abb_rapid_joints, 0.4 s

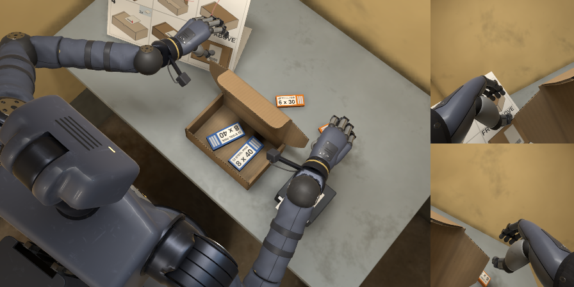R joints -4 21 2 122 14 -44 19, 548 -266 195, 58 14 -80, 82 -9 57, 44, tips 15 17 124, 21 76 126, 4 76 125, -12 77 122, -27 79 109. L joints 43 45 -67 112 -10 -46 83, 594 107 195, 52 -28 -81, -82 10 -57, 44, tips 15 -17 124, 21 -76 125, 4 -77 125, -13 -77 122, -28 -79 109. Torso joints 779. Base. Camera 32 -281 1332, 27 19 -94, 58 -82 0
T_ROB_R: MoveAbsJ [-4.3,20.7,1.8,121.9,13.6,-44.0,19.3], vmax, fine, tool0;
T_ROB_R: g_MoveTo 43.8;
T_ROB_R: Set_thumb [15.0,17.5,124.5];
T_ROB_R: Set_index [21.1,76.1,125.5];
T_ROB_R: Set_middle [3.8,76.4,125.2];
T_ROB_R: Set_ring [-12.3,76.7,121.9];
T_ROB_R: Set_little [-27.4,78.7,109.4];
T_ROB_L: MoveAbsJ [42.8,45.3,-67.3,112.0,-9.7,-45.6,83.2], vmax, fine, tool0;
T_ROB_L: g_MoveTo 44.3;
T_ROB_L: Set_thumb [15.1,-17.2,124.3];
T_ROB_L: Set_index [20.9,-76.3,125.4];
T_ROB_L: Set_middle [4.1,-76.7,125.4];
T_ROB_L: Set_ring [-12.5,-76.8,121.9];
T_ROB_L: Set_little [-27.7,-78.6,109.0];
Set_torso [779.3];
Set_base [0.0,0.0,0.0];

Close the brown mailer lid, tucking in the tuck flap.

T_ROB_R: MoveAbsJ [-6.2,18.9,1.0,126.3,11.3,-49.4,20.3], vmax, fine, tool0;
T_ROB_R: g_MoveTo 44.0;
T_ROB_R: Set_thumb [14.9,17.2,124.5];
T_ROB_R: Set_index [20.7,76.1,125.5];
T_ROB_R: Set_middle [4.6,76.7,125.2];
T_ROB_R: Set_ring [-12.3,76.5,121.9];
T_ROB_R: Set_little [-27.3,78.8,109.6];
T_ROB_L: MoveAbsJ [42.2,45.2,-68.0,116.5,-7.0,-50.7,81.6], vmax, fine, tool0;
T_ROB_L: g_MoveTo 44.7;
T_ROB_L: Set_thumb [14.6,-17.0,124.0];
T_ROB_L: Set_index [20.8,-75.9,125.6];
T_ROB_L: Set_middle [4.7,-77.5,124.7];
T_ROB_L: Set_ring [-12.3,-76.3,121.6];
T_ROB_L: Set_little [-27.7,-78.4,109.1];
Set_base [-0.1,0.0,0.0];
